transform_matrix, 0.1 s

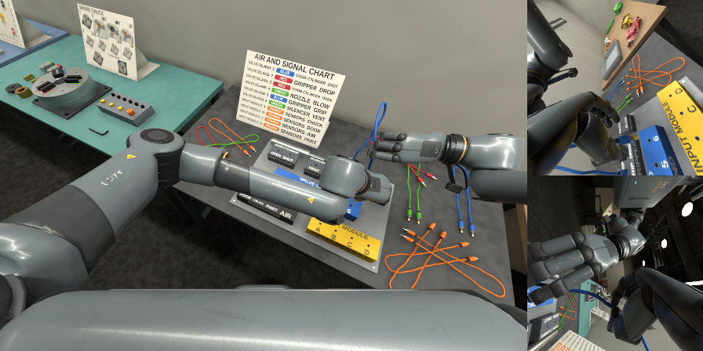R 466 -278 308, 67 51 -54, -34 86 38, 0, tips 17 36 108, 24 53 110, 6 45 64, -14 43 56. L 388 -278 195, 39 -11 -91, 12 99 -7, 42, tips 17 -18 124, 26 -75 125, 6 -76 124, -15 -76 121. Base. Head 0 57. Camera 120 0 715, 54 0 -84, 0 -100 0
right matrix: -0.660 -0.343 0.669 0.466 0.070 0.858 0.508 -0.278 -0.748 0.382 -0.542 0.308; gripper: 0.000; thumb: 0.017 0.036 0.108; index: 0.024 0.053 0.110; middle: 0.006 0.045 0.064; ring: -0.014 0.043 0.056
left matrix: -0.914 0.124 0.387 0.388 0.085 0.990 -0.115 -0.278 -0.397 -0.072 -0.915 0.195; gripper: 0.042; thumb: 0.017 -0.018 0.124; index: 0.026 -0.075 0.125; middle: 0.006 -0.076 0.124; ring: -0.015 -0.076 0.121
base: 0.000 0.000 0.000
head: -0.001 0.999

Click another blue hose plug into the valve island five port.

right matrix: -0.660 -0.343 0.669 0.466 0.069 0.858 0.508 -0.278 -0.748 0.382 -0.542 0.308; thumb: 0.018 0.043 0.104; index: 0.024 0.046 0.105; ring: -0.013 0.042 0.057
left matrix: -0.914 0.124 0.387 0.393 0.085 0.990 -0.115 -0.278 -0.397 -0.072 -0.915 0.185; middle: 0.006 -0.076 0.125; ring: -0.016 -0.077 0.121
